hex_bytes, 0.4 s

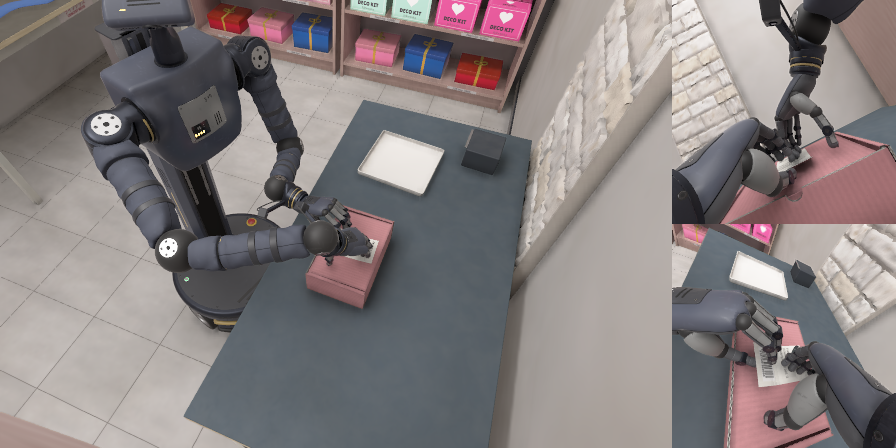R 28 888 575, -11 99 8, 81 5 59, 71, tips 15 3 124, 21 90 126, 4 89 125, -13 91 122, -28 92 108. L 15 882 626, 60 62 -50, -60 77 24, 18, tips 15 -29 124, 21 -61 125, 4 -62 125, -13 -62 122, -27 -64 109. Base. Camera 987, 1 80 60, 100 -1 0

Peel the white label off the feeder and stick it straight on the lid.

80080080080080080036C8008008008008008007F481F7F28008008008008008008017F67F5800800800D637F87E2805800800800800800800800800800800800800800800800
